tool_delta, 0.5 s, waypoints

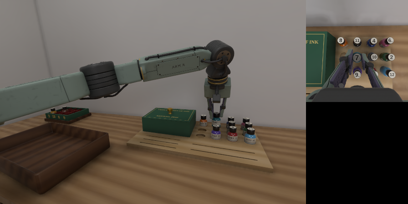R 246 193 578, 18 90 40, 91 0 -40, 22. Base. Camera 293, -1 23 97, 100 6 0

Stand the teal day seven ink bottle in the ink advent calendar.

R537427430500500500491 B500500500
